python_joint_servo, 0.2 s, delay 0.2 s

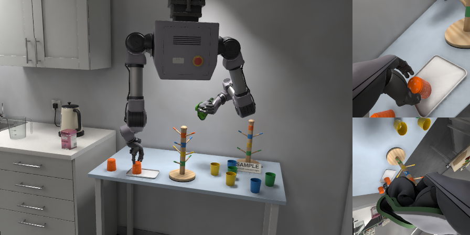R joints 8 23 105 91 -113 164, 398 -168 1188, 19 97 -14, -78 6 -63, 4, tips 15 31 124, 21 50 126, 5 49 126, -12 43 55, -28 41 51. L joints -14 0 87 21 -47 -42, 328 223 881, -9 5 -99, -86 51 10, 52, tips 15 -15 124, 24 -82 125, 5 -82 125, -11 -40 65, -27 -38 59. Torso joints 746. Base. Camera -1498 201 1568, 97 -11 -22, -11 -99 3
right.servo_j([0.135, 0.401, 1.832, 1.585, -1.973, 2.862])
right.gripper.move(0.004)
right.move_thumb(0.015, 0.031, 0.124)
right.move_index(0.021, 0.050, 0.126)
right.move_middle(0.005, 0.049, 0.126)
right.move_ring(-0.012, 0.043, 0.055)
right.move_little(-0.028, 0.041, 0.051)
left.servo_j([-0.249, -0.004, 1.519, 0.369, -0.827, -0.726])
left.gripper.move(0.052)
left.move_thumb(0.015, -0.015, 0.124)
left.move_index(0.024, -0.082, 0.125)
left.move_middle(0.005, -0.082, 0.125)
left.move_ring(-0.011, -0.040, 0.065)
left.move_little(-0.027, -0.038, 0.059)
torso.move(0.746)
base.move(0.000, 0.000, 0.000)

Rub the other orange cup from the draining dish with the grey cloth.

right.servo_j([0.135, 0.401, 1.832, 1.585, -1.974, 2.862])
right.gripper.move(0.000)
right.move_thumb(0.016, 0.042, 0.121)
right.move_index(0.020, 0.042, 0.123)
right.move_middle(0.005, 0.041, 0.122)
right.move_ring(-0.012, 0.044, 0.055)
right.move_little(-0.028, 0.040, 0.051)
left.servo_j([-0.226, -0.004, 1.443, 0.388, -0.776, -0.754])
left.gripper.move(0.058)
left.move_thumb(0.015, -0.011, 0.124)
left.move_index(0.024, -0.083, 0.125)
left.move_middle(0.005, -0.083, 0.125)
left.move_ring(-0.011, -0.039, 0.066)
left.move_little(-0.027, -0.037, 0.060)
